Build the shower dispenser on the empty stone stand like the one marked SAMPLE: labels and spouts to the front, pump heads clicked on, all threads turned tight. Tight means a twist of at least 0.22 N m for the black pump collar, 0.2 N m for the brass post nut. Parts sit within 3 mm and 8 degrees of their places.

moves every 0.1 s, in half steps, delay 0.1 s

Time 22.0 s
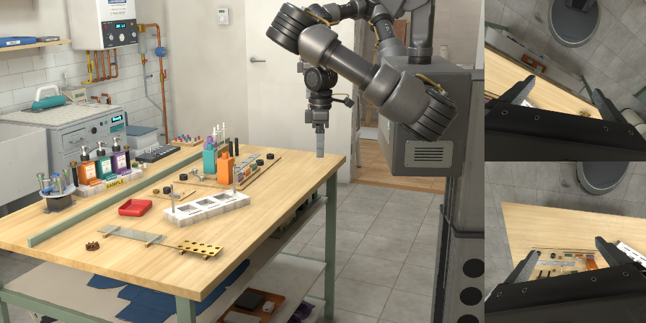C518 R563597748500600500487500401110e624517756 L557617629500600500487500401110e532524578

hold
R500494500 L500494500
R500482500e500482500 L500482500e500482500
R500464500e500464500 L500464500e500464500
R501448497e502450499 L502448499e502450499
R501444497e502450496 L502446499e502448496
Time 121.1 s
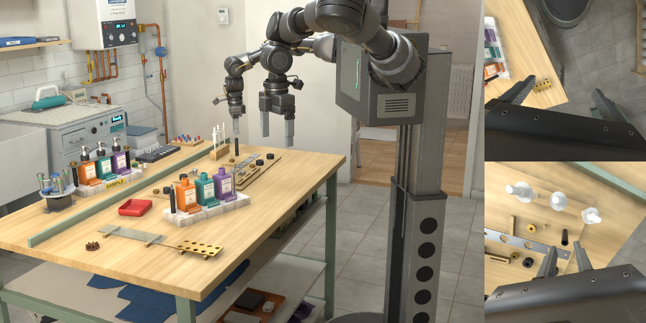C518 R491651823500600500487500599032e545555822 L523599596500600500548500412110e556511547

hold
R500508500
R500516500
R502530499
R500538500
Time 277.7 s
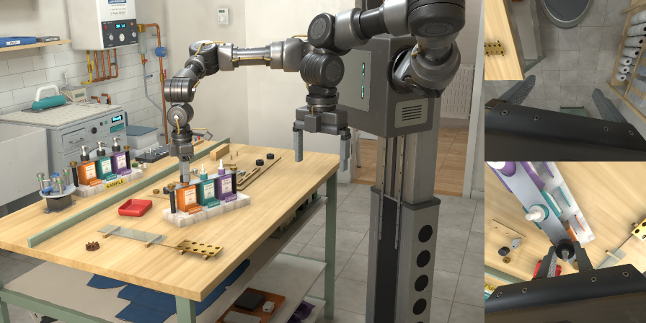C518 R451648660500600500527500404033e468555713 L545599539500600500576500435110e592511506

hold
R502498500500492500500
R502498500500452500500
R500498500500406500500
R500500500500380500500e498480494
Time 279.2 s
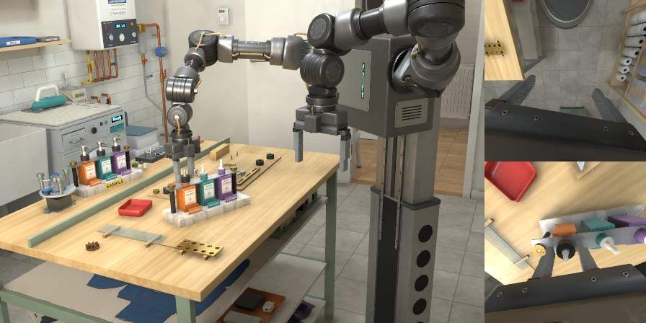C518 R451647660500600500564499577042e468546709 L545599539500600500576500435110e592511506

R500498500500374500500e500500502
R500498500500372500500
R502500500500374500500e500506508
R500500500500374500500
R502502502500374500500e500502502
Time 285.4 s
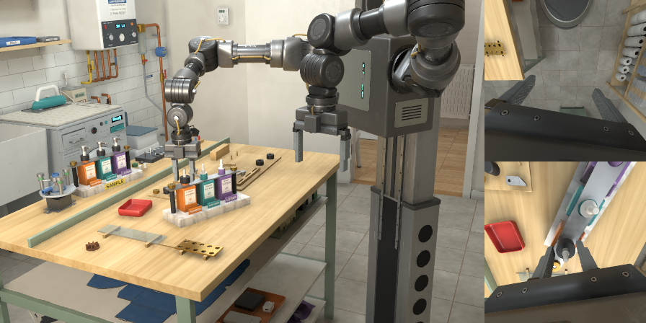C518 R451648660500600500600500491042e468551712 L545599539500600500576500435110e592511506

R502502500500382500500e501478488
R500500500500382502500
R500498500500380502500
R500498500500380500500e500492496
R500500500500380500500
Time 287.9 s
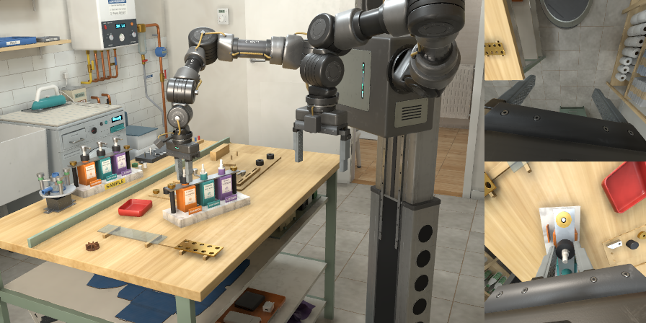C518 R451648660500600500430500572033e468545709 L545599539500600500576500435110e592511506

R502498500500622500500
R502498500500624500500
R500498500500624500500e499518510
R500498500500622500500
R500498498500622500500
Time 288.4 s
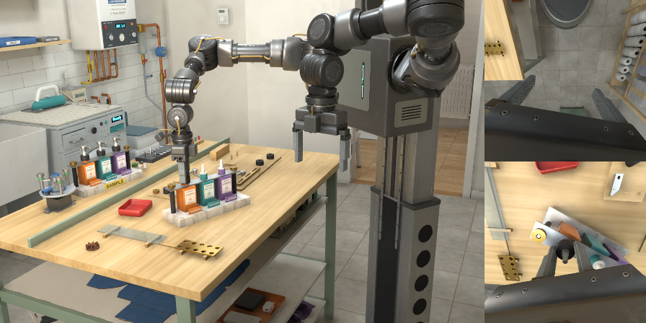C518 R451648660500600500527500596033e468551712 L545599540500600500576500435110e592511506

R500498498500624500500
R500498498500616500500e500514506 Le500498500
R500498498498588500500
R500498498500556500500
R500498498500536500500
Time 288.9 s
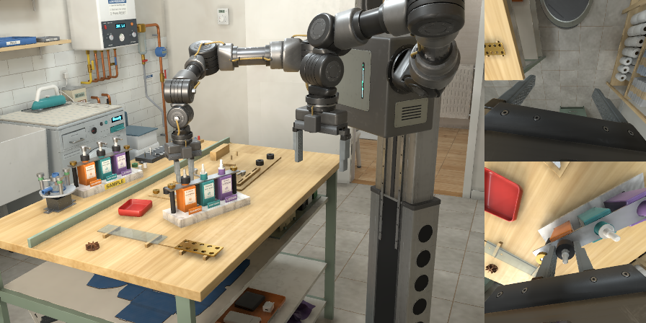C518 R451649661500600500591500542033e468555713 L545599540500600499576500435110e592511506

R500498498500530500500
R500498498500530500500e500490498 Le500500500
R500498498498530500500e500482496 Le500500500
R500498498500530500500
R500498498500528500500
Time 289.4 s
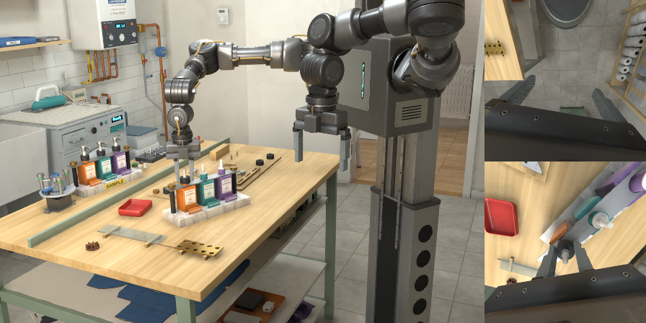C518 R451649661500600500599500511033e468554713 L545599540500600499576500435110e592511506

R500498498500530500500
R500498498500530500500
R500498498498530500500
R498498498498530500500
R498498498500530500500
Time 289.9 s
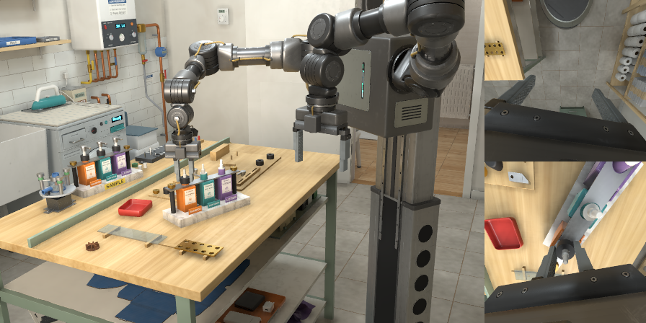C518 R451649661500600500599500486033e468555713 L545599540500600499576500435110e592511506

R498498498500530500500
R498498498500530500500
R498498498500530500500e498490496
R498498498500530500500e498482494
R498498498500532500500
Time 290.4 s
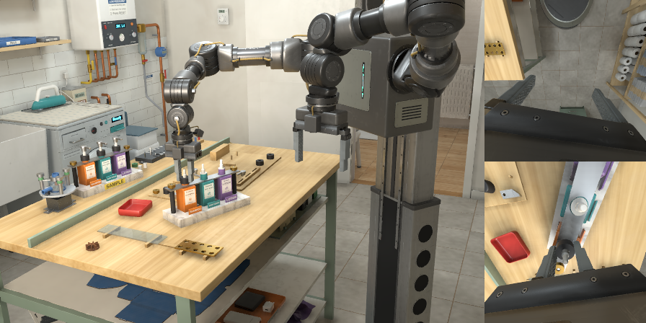C518 R451649661500600500592500461033e468556713 L545599540500600499576500435110e592511506

R498498498500532500500
R498498498500532500500
R500500500500496500500
hold
hold
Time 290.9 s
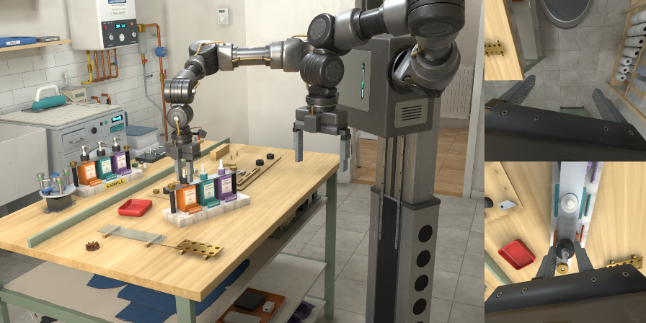C518 R451649660500600500587500450033e468555713 L545599540500600500576500435110e592511506

hold
hold
R500500500500500500510
R500500502500500500509
hold
R502500500
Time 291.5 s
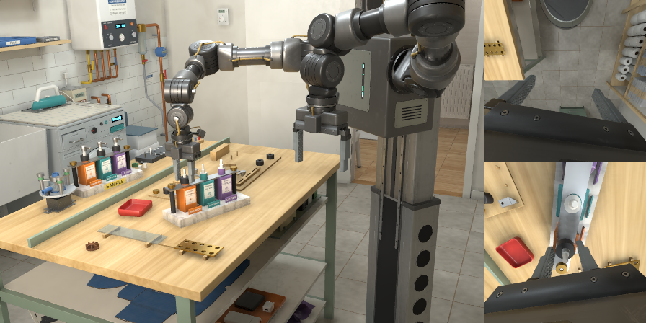C518 R451649660500600500587500452042e468555713 L545599540500600500576500435110e592511506

hold
R500492500
R500484500
R500472500e500470502
R502468500e500458500
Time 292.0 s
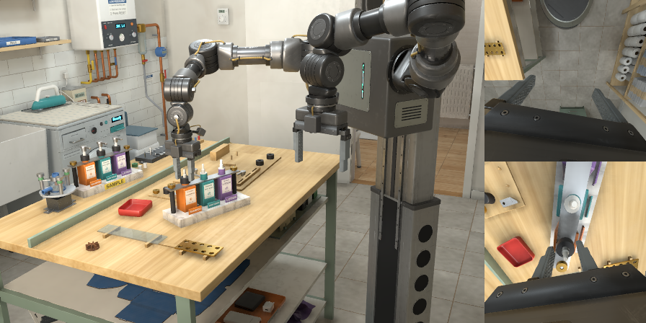C518 R451647660500600500587500452042e468554713 L545599539500600500576500435110e592511506

R500468500
R500478500
R500490500
hold
hold
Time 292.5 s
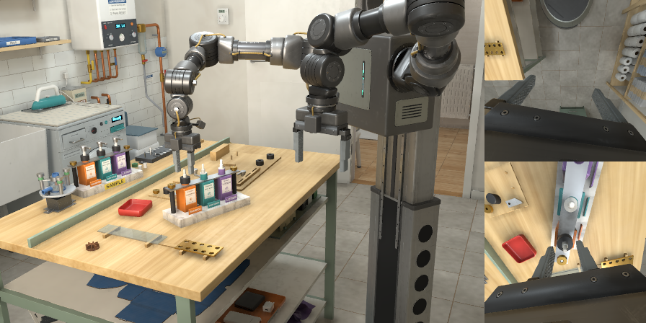C518 R451641660500600500588500452042e468548713 L545599539500600500576500435110e592510506

hold
hold
B500500498
B500500489
B500500476
R500500504 B500500462
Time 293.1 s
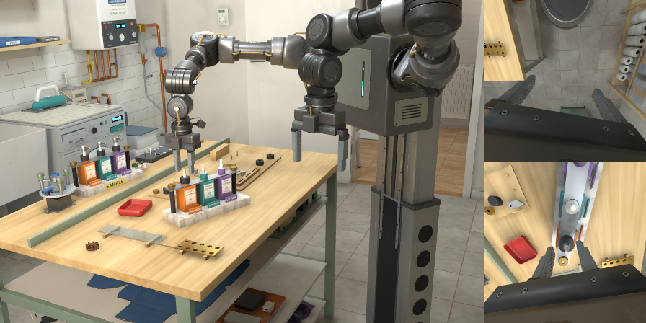C518 R451641663500600500587500450042e469548714 L543599540500600500574500433110e591510506

R500500508 L496498506 B500500451
B500500441
R500500504 B500500433
R500500502 L500500502 B500500427
B500500422
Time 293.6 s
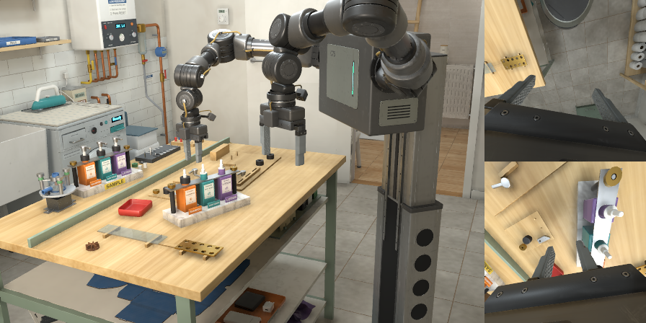C518 R457641695500600500575500433042e483548739 L521599556500600500559500419110e564510511

R502500502500502500500 B500500421
B500500422
B500500427
B500500433
B500500440
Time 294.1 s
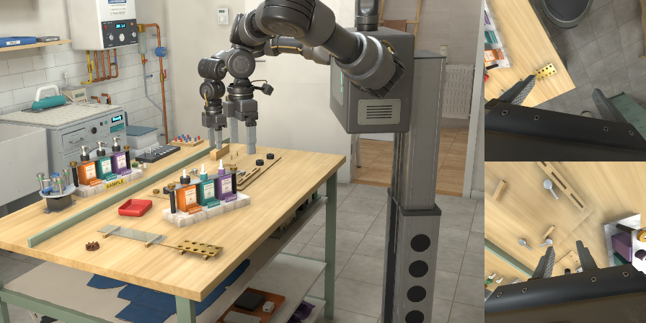C518 R475641735501600500552500415042e512548770 L498599584500600499535499406110e526510529

R500498496 B500500450
R498498497 L501500497 B500500462
L501500497 B500500475
B500500488
R497498495500498500500 L501500494
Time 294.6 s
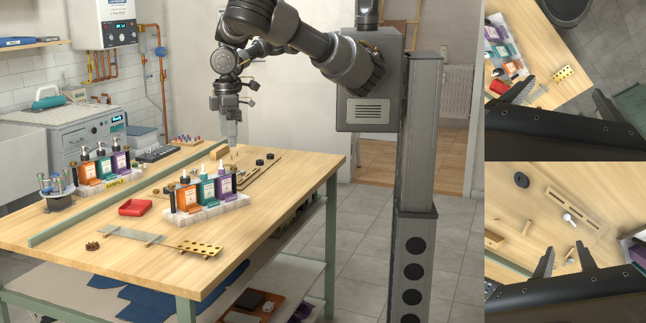C518 R488641754500600500539500408042e534548784 L489599601500600499520499402110e507510544

hold
hold
R501500502
hold
hold
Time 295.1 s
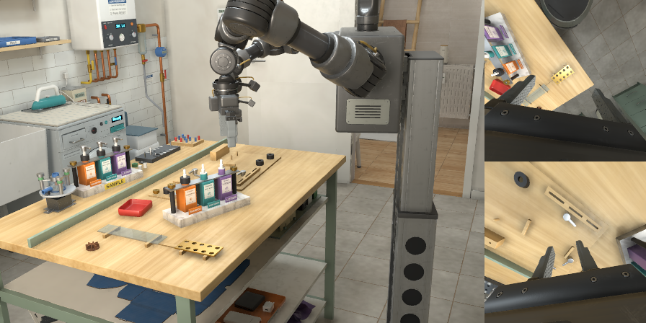C518 R488641753500600500540500408042e534548784 L489599600500600500520500402110e506510544

hold
hold
R510504510500494500508
R522512529500484500500
R541524557500470500500
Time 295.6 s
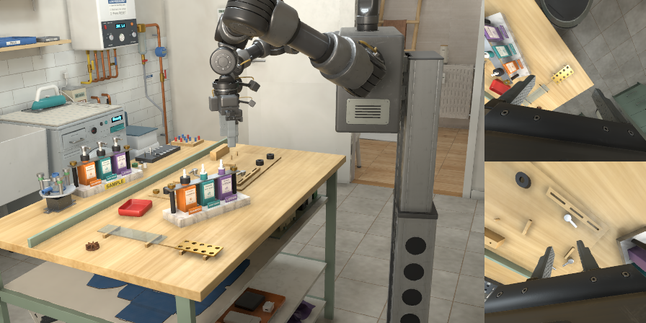C518 R488641754500600500541500409044e534548785 L489599600500600500520500402110e506510544

R557534580500460500500
R571540597500452500500
R576544605500446500500e582512560
R576546605500444500500e583512555
R576546605500442500500
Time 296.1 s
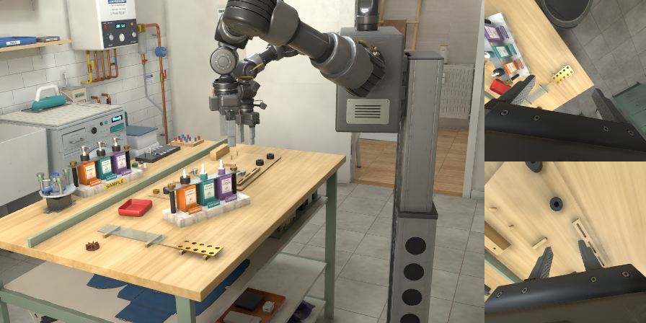C518 R504651776501600500573500432050e549551798 L489599600500600500520500402110e506510544

R576546605500442500500e592528547 Le498502501
R576544605500444500500
R573548600501448502500
R563546590501452502500e565524521
R545536563500466500500e545526513
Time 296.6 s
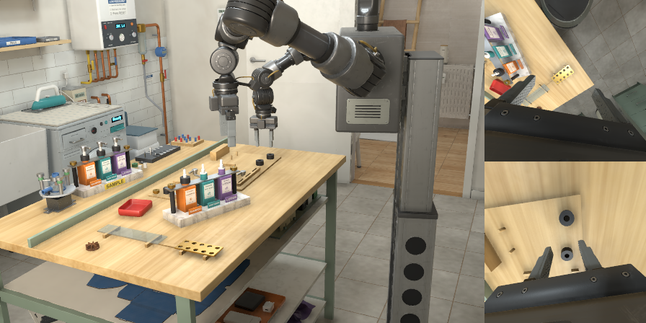C518 R523663802500600500596500473050e570556808 L490599600500600500520500402110e506511544

R527524540500478500500e526516506
R511512517e511504502
hold
hold
hold
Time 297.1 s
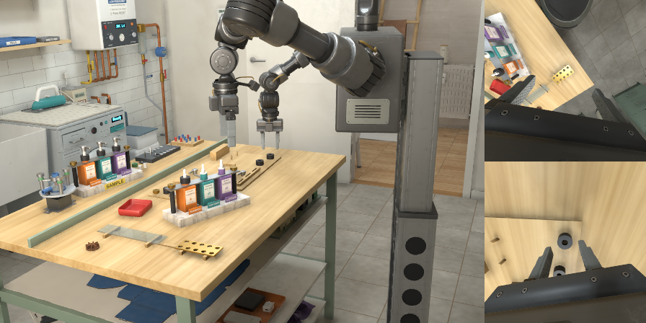C518 R528667809500600500599500486050e576560810 L489599600500600500520500402110e506511544

R500500500500498500500
hold
hold
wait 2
R499506498e503510501 Le506506498
R499514498
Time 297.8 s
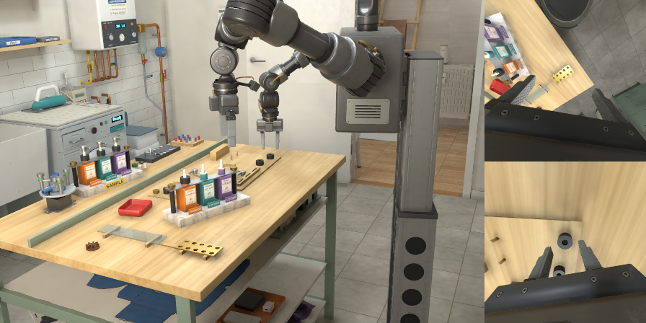C518 R528667809500600500599500487050e576560810 L489599600500600500520500402110e506511544

R500526500
R500534500
R500540500
R499534498
R500524500
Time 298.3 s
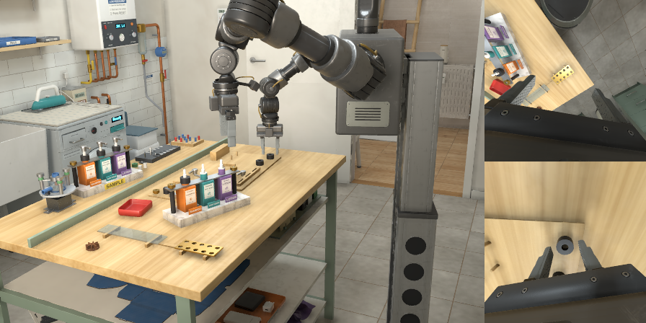C518 R528674809500600500599500487050e574564809 L489599600500600500520500402110e507511544

R500512500500500500460
R502504499500500500460
R500500500500500500460
R500500500501502502460
hold
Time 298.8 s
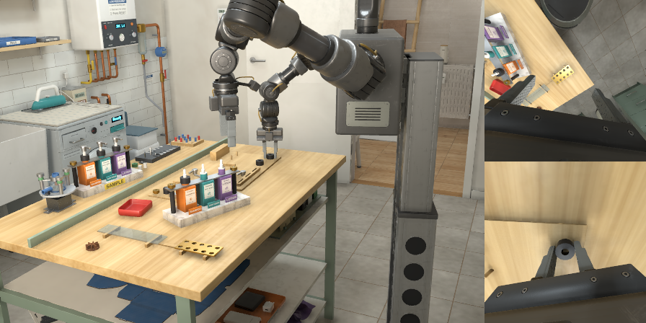C518 R528677809500600500599500487033e573566808 L489599600500600500520500402110e507511544

R502500499500500500500
hold
R500500500
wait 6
R500502500
hold
hold
R500490500
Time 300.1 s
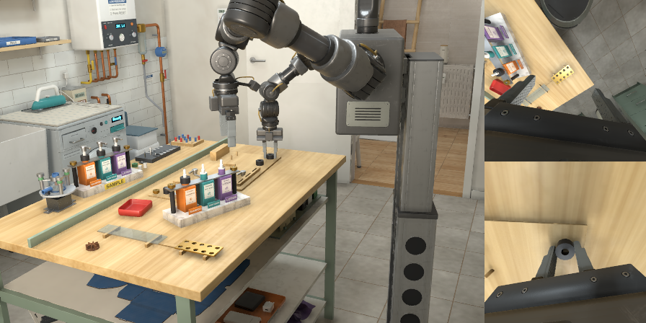C518 R528677809500600500599500486033e573566808 L489599600500600500520500402110e507511544

R500478500
R499456498500498500500
R498442489500492500500
R490434471500474500500
R481440447500452500500
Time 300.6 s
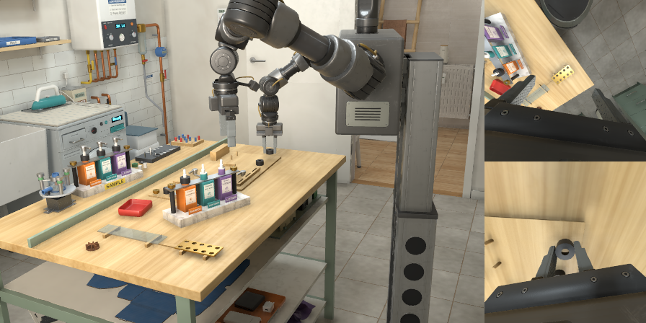C518 R527670808500600500599500489033e576562810 L489599600500600500520500402110e507511544

R469450419500426500500e466468492
R459460397499408498500
R453464384499396498500
R454466382500392500500
R455464380500392500500e418476461
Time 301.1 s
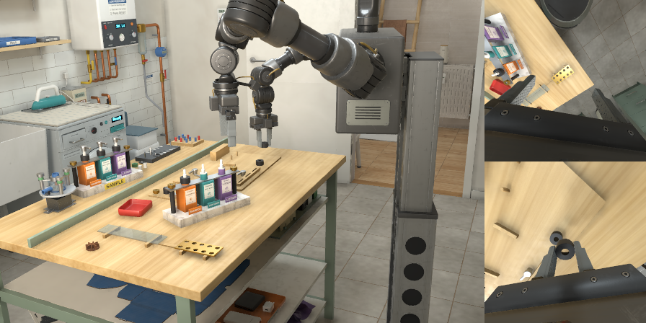C518 R520658788500600500586500550033e567555807 L489599600500600500520500402110e507511544

R455466380500392500500e409470451
R454466382500392500500e410470445
R453464380500390500500e407468435
R456468382499392498500e415470432
R454464382500390500500e416464422
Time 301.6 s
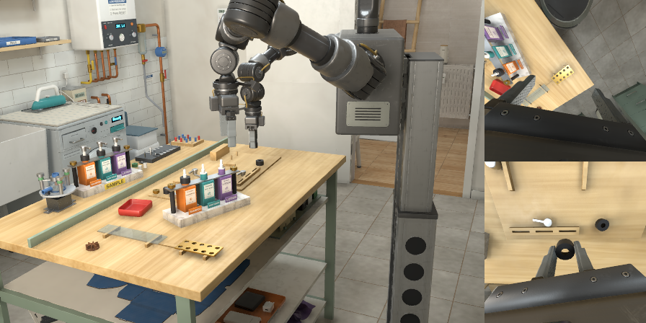C518 R509650761500600500519500598033e546549795 L490599600500600500520500402110e507512544

R455466380500390500500
R454464382500392500500
R455466383499392498500
R454466382497390499500
R454466382498392501500e444464396
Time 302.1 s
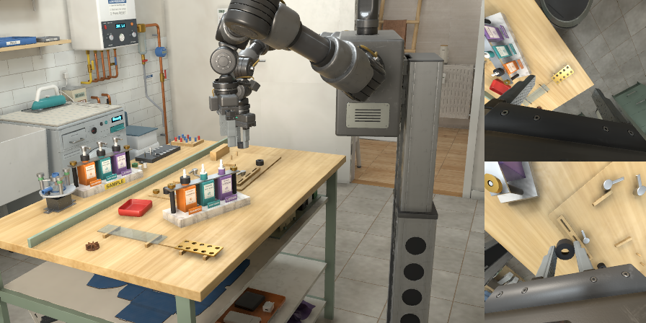C518 R497640729500600501425500566033e526541773 L489599600500600500520500402110e507512544

R454466382498392501500e450460387
R455470380500390500500
R456478382500392500500
R458492391498400501500
R464508408498414501500
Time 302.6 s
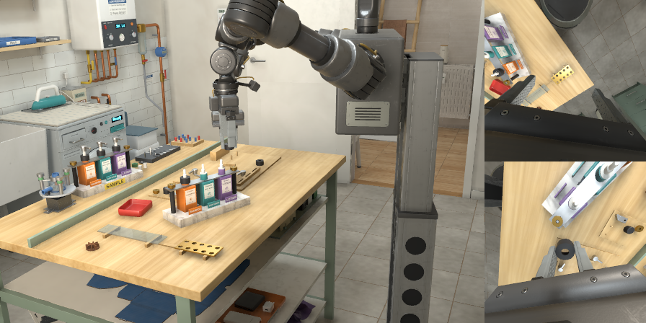C518 R485633699500600500402500479033e514533744 L490599600500600500520500402110e507511544

R475518435500438500500
R484518462500462500500
R493512483498482501500
hold
hold
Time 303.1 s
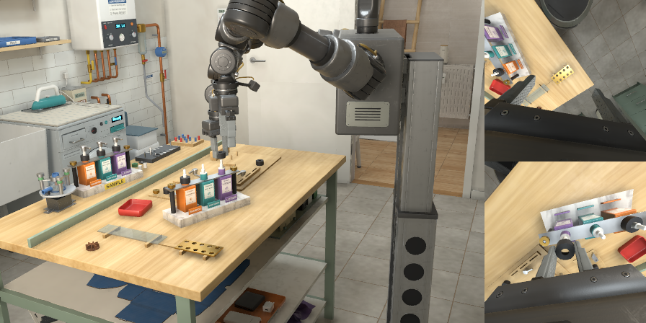C518 R479636684500600500423500436033e510534728 L489599600500600500520500402110e507511544

hold
hold
R500502500
R500508500
R501520502
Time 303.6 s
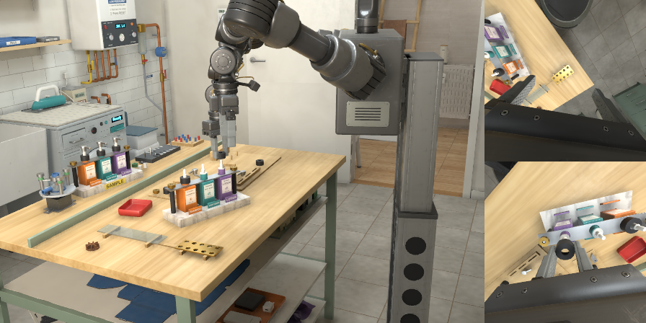C518 R479636684500600500424500436033e510534728 L489599600500600500520500402110e507511544

R501530502
R503538501
R502538499
R499530498
R500520500
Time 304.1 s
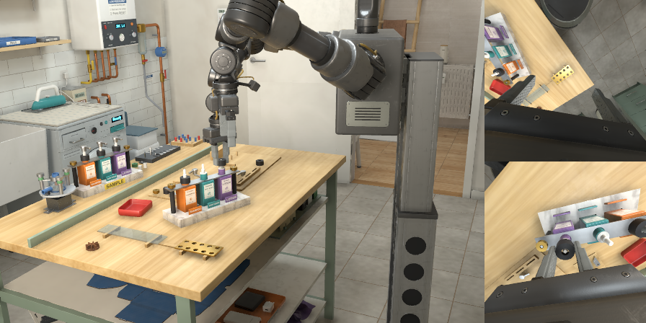C518 R480642684500600500423500436033e509540727 L489599600500600500520500402110e507511544

R500510500
R501510502
hold
hold
hold
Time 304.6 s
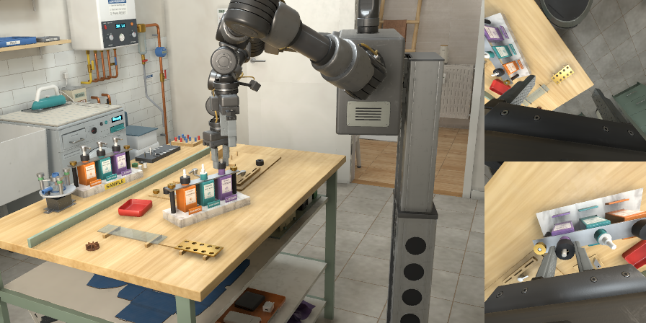C518 R480645684500600499423500436033e509541727 L490599600500600500520500402110e507511544

R501508502
R504504502
R503504501
hold
R503502501
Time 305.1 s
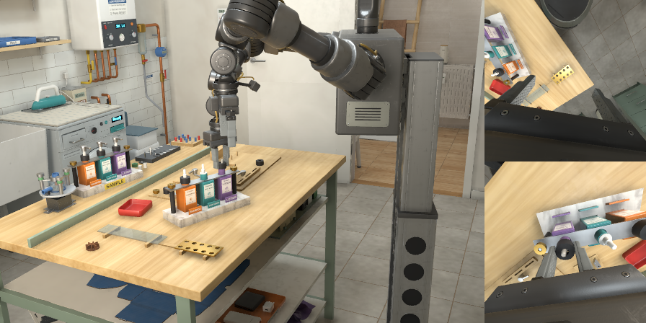C518 R480645684500600500423500436033e509541727 L489599600500600500520500402110e507511544

R504502502
R503502501
hold
R499500498
R498502501
R498504501
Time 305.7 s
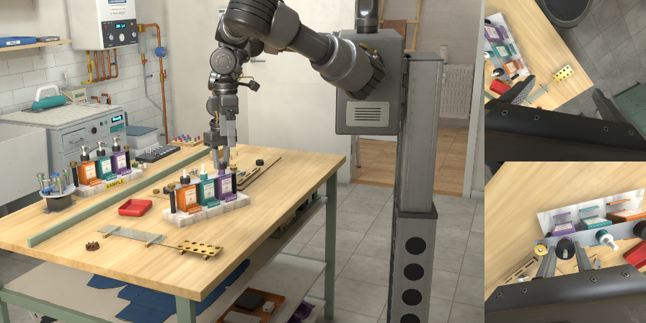C518 R480646684500600500423500436033e509541727 L489599600500600500520500402110e507511544

R497504499
hold
R500502500
hold
hold
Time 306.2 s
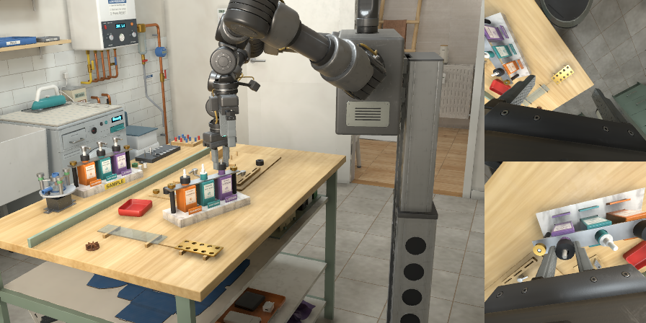C518 R480646684500600500423500436033e508542727 L490599600500600500520500402110e507511544

hold
R500502500
hold
hold
R500500500
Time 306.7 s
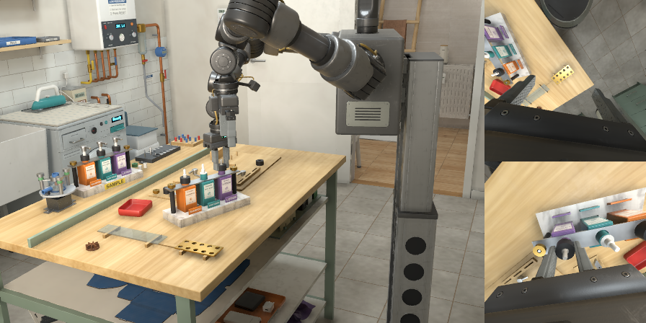C518 R480647684500600500423500436033e508542727 L489599600500600500520500402110e507511544

hold
hold
hold
R500502500500546500500
R500502500500594500500
R501502502500622500500
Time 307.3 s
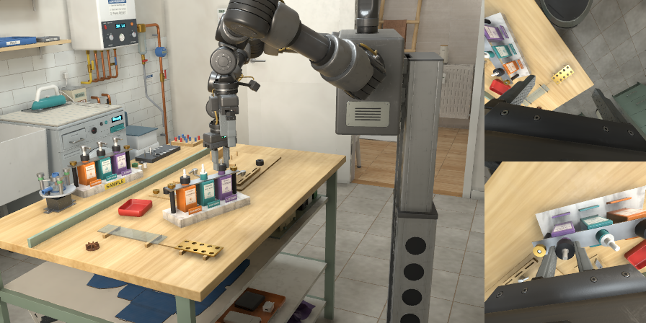C518 R480647684500600500422500437033e508543727 L489599600500600500520500402110e507511544

R500502500500624500500
R500502500500624500500
R500502500500624500500
R500502500500624500500
R500502500500624500500e501518504 Le500500500
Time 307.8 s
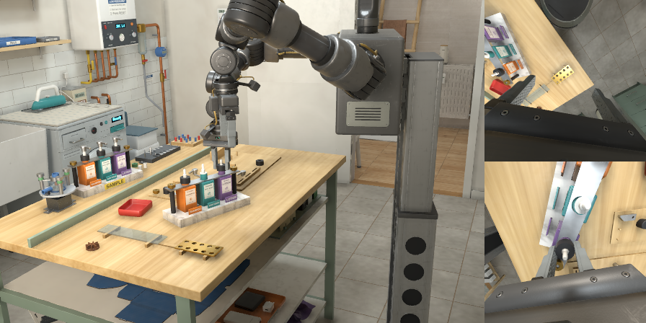C518 R480647684500600500406500533033e508551731 L490599600500600500520500402110e507511544

R500502500500626500500e499510503
R500502500500626500500e500502500
R500502500500624500500e498502501
R500502500500624500500e499496498
R500502500500622500500e499500498
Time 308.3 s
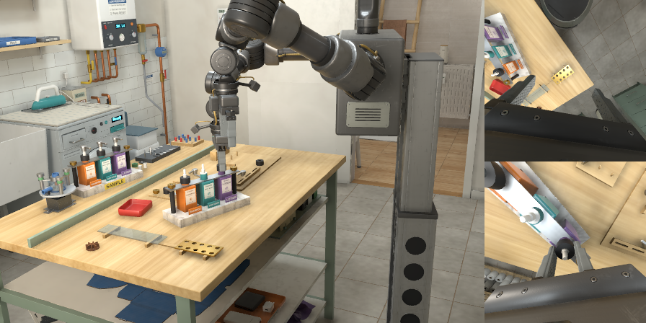C518 R480647684500600500494500600033e508554732 L490599600500600500520500402110e507512544

R500502500500624500500e501498497 Le499498503
R500502500500624500500e500504500
R500502500500626500500e500504500
R500502500500624500500e500504500
R500502500500624500500e500500500 Le502500499
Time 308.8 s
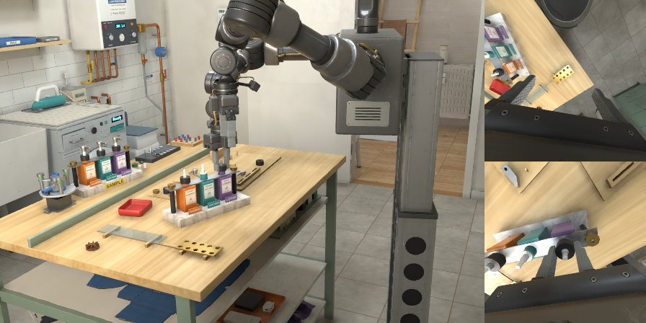C518 R480647684500600500585500553033e508554732 L489599600500600500520500402110e507511544

R500502500500624500500e500500500 Le502502499
R500502500500624500500e498502501
R500502500500624500500e500498500 Le500500500
R500502500500624500500e498504501
R501502502500624500500e500498500 Le500500500
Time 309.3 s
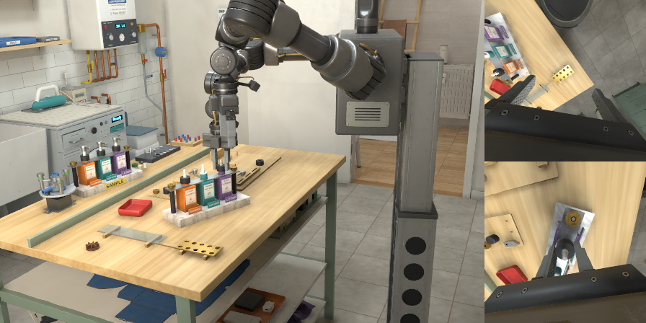C518 R480647684500600500588500452033e508554732 L489599600500600500520500402110e507511544

R501502502500622500500
R501502502500606500500e499512503 Le500500500
R501502502500584500510
R501502502500550500509
hold
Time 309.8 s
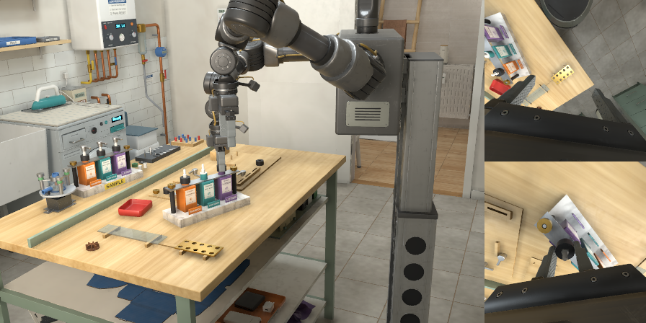C518 R480647684500600500513500401033e508556733 L489599600500600500520500402110e507511544

hold
R499500498500492500500
R502498499500450500500
R502494499500406500500
R503494501500378500500e499462491
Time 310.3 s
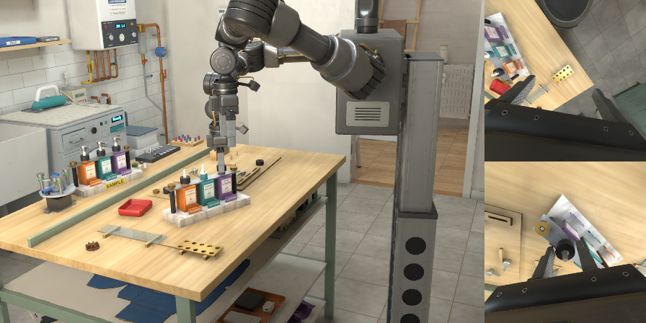C518 R480648684500600500509500400042e508556732 L489599600500600500520500402110e507511544

R501496502500374500500
R501498502500372500500
R500500500500372500500
R500500500500372500500e501466480
R500500500500374500500
